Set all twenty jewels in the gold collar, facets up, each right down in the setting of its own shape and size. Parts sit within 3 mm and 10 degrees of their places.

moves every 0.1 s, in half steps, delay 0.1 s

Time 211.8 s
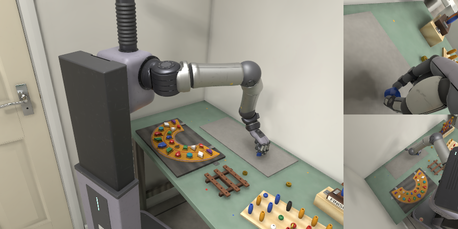C529 R603681491500600500562500421005t513527605i513552605m506536554r492534549e567579467

R394468516500582500500
R370480520500600500500
R354490523498614501500m500501499r500501499
R347496523499620503500
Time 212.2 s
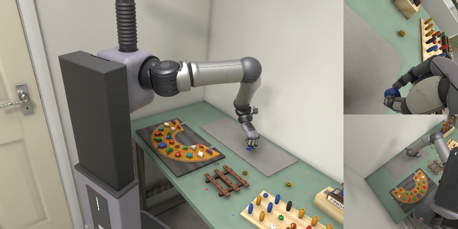C529 R590675493501600501528501404005t513527605i513552605m506537553r492535548e567576468

R343498522499624503500
R343498522499624503500
R343498522499624503500
R344498524499624503500
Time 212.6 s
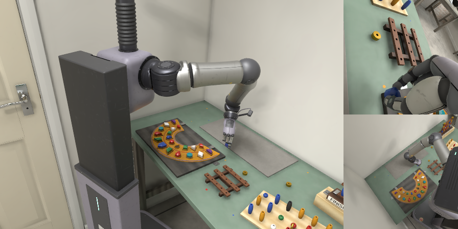C529 R566675497501600501463501407006t513527605i513552605m506538553r492536547e567578469

R342498525501624502500
R341500523501626502500
R341500523501626504500
R346502523501624504500e503508457
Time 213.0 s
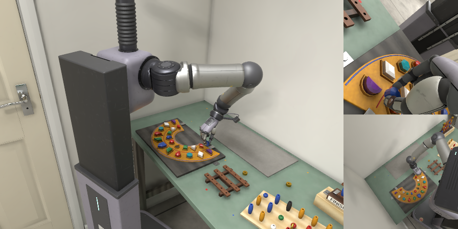C529 R541675500501600501414501450006t513527605i513552605m506538553r492536547e568580463

R354506523501616504500e502506480
R368508520501604502500e500496513
R397510515501580504500
R428510511503556503500
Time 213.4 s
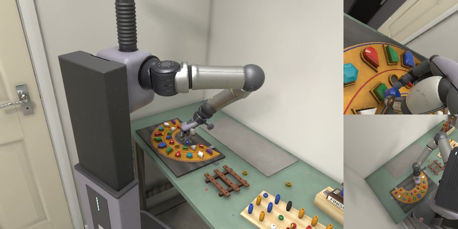C529 R519677504502600500401502511006t513527605i513552605m506538553r492536547e568580460

R458510505503532503500
R478508503
hold
R496502501501502502500
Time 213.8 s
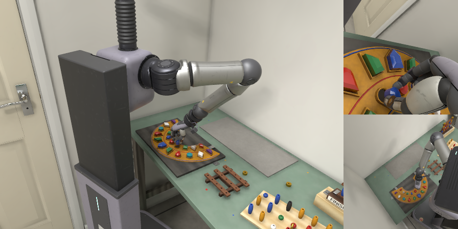C529 R510678505501600500406501535006t513527605i513552605m506538553r492536547e567578467

hold
R498500501
hold
hold
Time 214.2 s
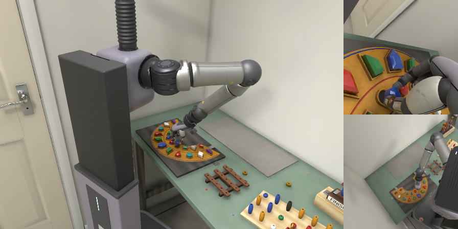C529 R510678505500600500407500536006t513527605i513552605m506538553r492536547e568578467

R498502501t502513496r500501500
R498506501501502502500
R498510501501504502500
R498514501
R498514501499504503500
